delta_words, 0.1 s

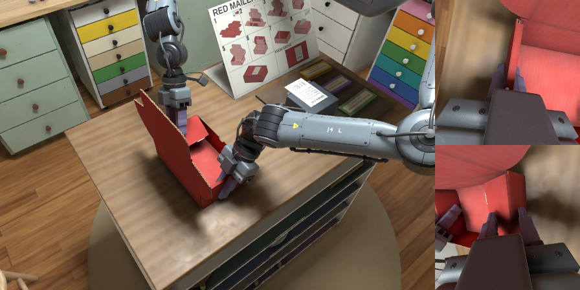R -116 714 640, 2 86 -52, -60 43 68, 39. L 10 761 462, -43 84 -33, -61 0 80, 13. Base. Camera 787, 0 78 63, 100 0 0

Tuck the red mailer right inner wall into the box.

R down 15 near 2 tipaway 3 cw 2 tipleft 8 close 3 L right 1 down 6 tipnear 1 tipleft 1 close 13
